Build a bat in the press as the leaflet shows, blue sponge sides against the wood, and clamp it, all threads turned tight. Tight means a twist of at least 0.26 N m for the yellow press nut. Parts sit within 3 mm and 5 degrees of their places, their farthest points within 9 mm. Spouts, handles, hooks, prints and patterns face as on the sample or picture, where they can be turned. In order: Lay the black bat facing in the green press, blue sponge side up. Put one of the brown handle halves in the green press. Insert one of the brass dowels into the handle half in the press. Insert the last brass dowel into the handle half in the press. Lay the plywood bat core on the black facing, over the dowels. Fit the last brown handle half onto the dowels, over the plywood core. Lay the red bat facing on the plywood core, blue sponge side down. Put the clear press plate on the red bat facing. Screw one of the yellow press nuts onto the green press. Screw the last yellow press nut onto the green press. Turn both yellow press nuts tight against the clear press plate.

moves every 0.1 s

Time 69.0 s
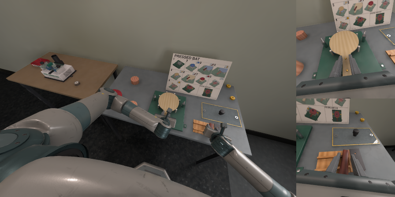C553 R606685324537568563586500450043e628634211 L529678349523565573595500470027e439621338

R500501501500500500460
R500501501500500500460 L499511500
R500501501500500500469 L499507499499500500500
L499504499500500500500
L499502499
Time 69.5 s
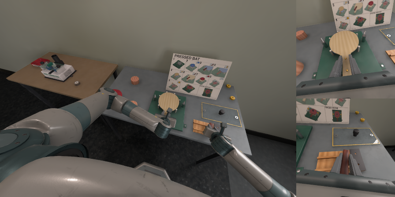C553 R606685325536568563586501450026e628634212 L529677349523565573595500470027e439621338

L499501499
hold
hold
hold
R500495499 L499501499500500500514
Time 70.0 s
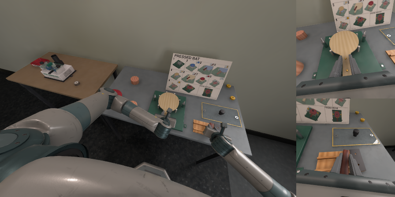C553 R606685324536568563586501450026e628634211 L528677349522565573596500470028e439621337

R499489499
R495478501
R489470503500499499500 L499499500
R476467507500498499500 L499494500
R463470511500497499500 L498487500
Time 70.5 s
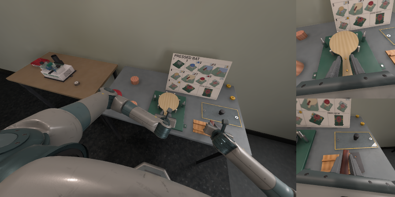C553 R602676325536568564587500451026e629634214 L528677349522565573595500470041e439621338

R449478515500495500500 L496479500500500499500
R440487518500494500500e467526537 L491475500500499497500
R434493520500493500500e461528539 L479477501500496493500
R431497521500493500500e457528540 L466482503499493488500
R430499521500493500500e456525540 L451490505499490483500
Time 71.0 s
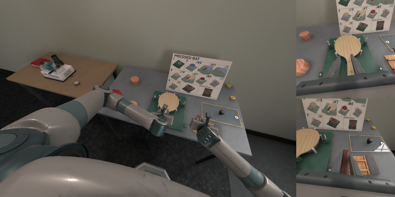C553 R579671333531568566591500458026e617643227 L522668349524564573596492474041e433619339

R430500521500493500500e455522540 L441497506499488480495
R430500521500492500500e454519539 L435502507498487478500
R431500521500492500500 L433504507498487477500
R436500520500493501500 L432504507498487476500
R443501517500494501500 L432504506499487476500
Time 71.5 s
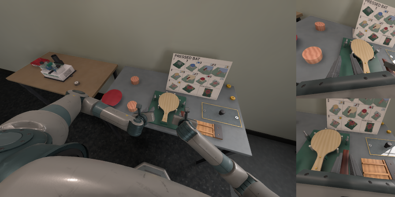C553 R553671341524568569594500467026e600651241 L497669352530558576592463492036e402619331

R456501513500495501500 L432505506499486477500e421483464
R469500508 L433504506499486477500e426478463
R483500504 L433504507498487477500e431472463
L433505506498487477500
R498501500 L433505506498487477500
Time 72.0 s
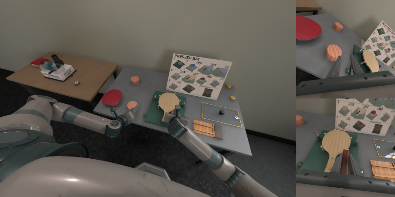C553 R543671344521569570596500470026e592653248 L471670355533550580576435509036e373611316

L433505506498487477500
L432504507498486477500
L432504506498487477500
R501501499500500499500 L432504507498486477500e464464471
L432504506498487477500e470465474
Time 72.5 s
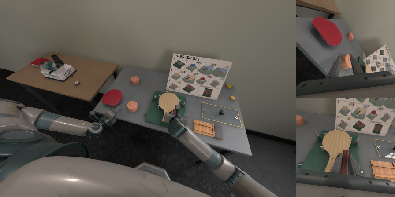C553 R543671345521569570596500470026e592653248 L444672359532542585549416523036e354598301

L432504506498486476500e475467478
L433505506498487477500
L437504506498487478500
L444504505498489481500
L457503504499491485500
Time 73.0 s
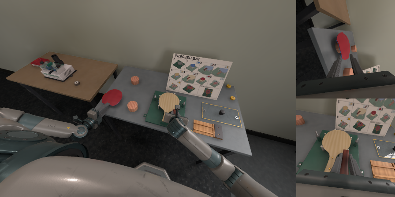C553 R543671345522568570596499471026e592653248 L420673361529536589518407531036e346587293

L470502502499494490500
L484501501500496494500
hold
hold
hold
hold
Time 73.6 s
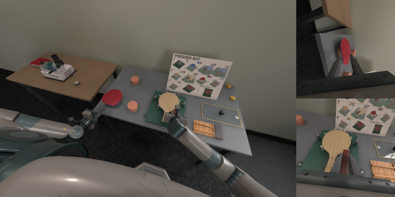C553 R543671345522568570596499470026e592653248 L414674362527534590510406532036e344585292

hold
hold
R502501498
L502500499
hold
hold
R501500499
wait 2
R494501501
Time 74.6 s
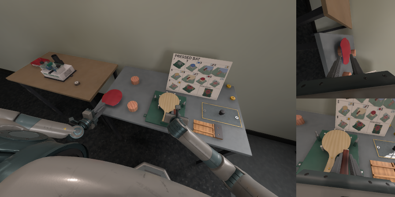C553 R544671344522569569596499471026e592653248 L414674362527534590510406532036e344585292

R485502503
R472503506
R462504508501499501500
R464506508
R472508506
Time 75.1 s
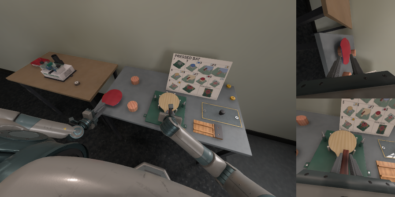C553 R534672347521568570596500471026e584654252 L414674362527534590510406532036e344585292

R484507503
hold
hold
hold
hold
